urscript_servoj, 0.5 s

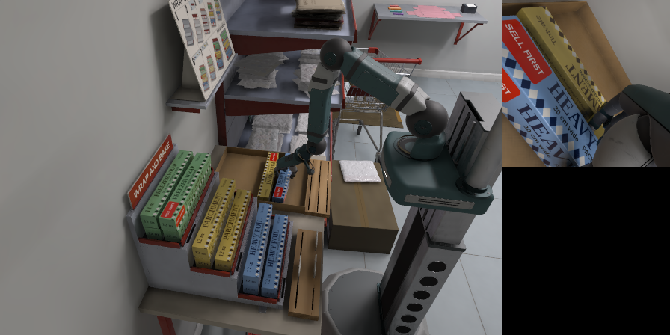R joints 21 59 123 -42 -25, 483 -165 894, -1 -28 -96, 100 -2 0, 27, tips 15 20 124, 15 79 126, 6 44 74. Torso joints 829. Base. Camera 407 986 1845, 15 -77 -62, -98 -19 -1
servoj([0.3693, 1.0345, 2.1489, -0.7369, -0.4443])
rq_move(184)
set_thumb([0.015, 0.020, 0.124])
set_index([0.015, 0.079, 0.126])
set_middle([0.006, 0.044, 0.074])
set_torso([0.829])
set_base([0.000, 0.000, 0.0000])

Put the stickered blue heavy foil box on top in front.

servoj([0.3650, 0.9148, 2.2227, -0.6876, -0.4455])
rq_move(230)
set_thumb([0.015, 0.034, 0.122])
set_index([0.016, 0.064, 0.123])
set_middle([0.006, 0.044, 0.068])
set_base([0.000, 0.000, 0.0002])
